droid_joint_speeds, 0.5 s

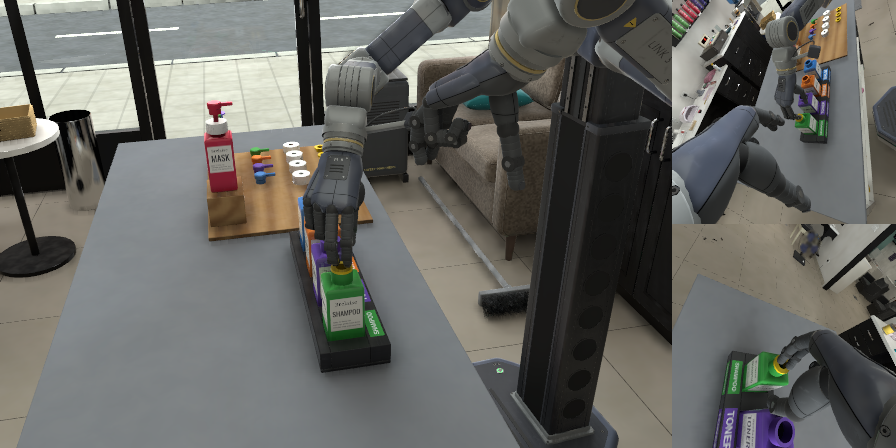R joints -20 62 -58 60 44 -62 8, 470 252 156, 1 2 -100, 48 88 2, 44, tips 15 17 124, 24 76 125, 6 76 125, -10 41 66, -22 39 60. L joints 85 82 -54 78 110 -108 -59, 380 446 352, 0 0 -100, -48 87 0, 96, tips 15 12 123, 23 -106 124, 6 -106 125, -10 -40 66, -21 -39 60. Torso joints 647. Base. Camera 683 1043 627, -22 -86 -46, -96 26 -3

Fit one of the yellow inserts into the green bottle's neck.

[0.00, 0.02, 0.01, 0.01, 0.01, -0.03, 0.00, 0.46, 0.000, -0.007, 0.000, 0.000, 0.007, 0.001, 0.000, 0.007, 0.000, 0.000, 0.000, 0.000, 0.000, 0.000, 0.000, 0.00, 0.00, 0.00, 0.00, 0.00, 0.00, 0.00, 0.00, 0.000, 0.000, 0.000, 0.000, 0.000, 0.000, 0.000, 0.000, 0.000, 0.000, 0.000, 0.000, 0.000, 0.000, 0.000, 0.000, 0.000, 0.000, 0.000]
